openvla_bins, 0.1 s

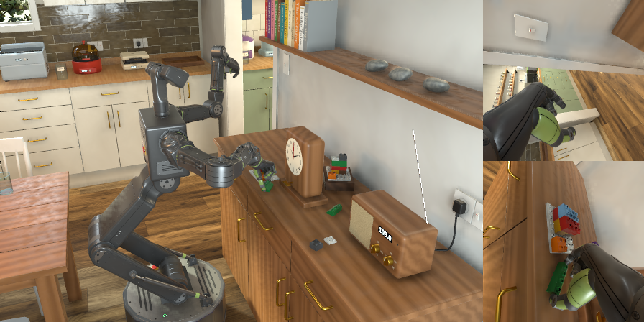R 109 100 1881, 34 90 28, 34 -39 85, 41, tips 15 8 124, 15 83 125, 6 44 74, -10 41 66, -21 39 60. L -66 -472 2458, -25 49 83, -91 18 -38, 26, tips 15 -18 124, 15 -75 126, 7 -43 74, -10 -40 66, -22 -39 59. Base. Camera 888, -2 -91 -41

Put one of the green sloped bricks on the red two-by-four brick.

128 128 128 128 128 128 65 128 129 128 128 127 128 128 128 128 128 128 128 128 128 127 128 128 128 128 128 128 68 128 128 128 128 128 128 128 128 128 128 128 128 128 128 128 128 128 128
